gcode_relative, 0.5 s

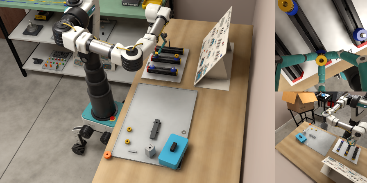R 381 131 71, 0 0 -100, -79 -61 0, 18, tips 0 -15 198, 14 7 199, -13 9 199. Base. Camera 1021 -1274 1375, -34 60 -72, 91 40 -9

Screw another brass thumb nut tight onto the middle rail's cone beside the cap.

G91 G1 X0.0 Y0.4 Z-0.4 A0.1 B0.1 C-9.1 S24.8
M100 (index) -1.1 -0.1 -0.1
